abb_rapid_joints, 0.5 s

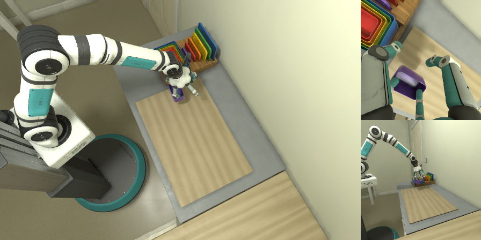R joints 20 26 105 5 28 106, 636 -200 177, 34 -8 -94, -61 -78 -15, 127, tips 0 -74 147, 29 -9 146, 44 61 147, -42 51 146, -64 -17 147. Torso joints 733. Base. Camera 227 -546 1104, 26 23 -94, 71 -71 2
MoveAbsJ [20.1,26.0,105.2,4.8,28.2,105.6], vmax, fine, tool0;
g_MoveTo 127.4;
Set_thumb [0.0,-74.0,146.9];
Set_index [29.1,-9.4,146.5];
Set_middle [44.1,60.8,147.1];
Set_ring [-42.2,50.7,146.2];
Set_little [-63.8,-16.8,146.7];
Set_torso [732.7];
Set_base [0.0,0.0,0.0];

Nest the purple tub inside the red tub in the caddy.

MoveAbsJ [6.3,31.6,93.8,-2.1,31.4,123.4], vmax, fine, tool0;
g_MoveTo 137.3;
Set_thumb [0.0,-73.8,146.9];
Set_index [29.3,-9.1,146.3];
Set_middle [44.3,61.1,147.0];
Set_ring [-41.3,69.5,143.6];
Set_little [-73.6,-32.4,144.1];
Set_base [0.1,-0.1,0.0];
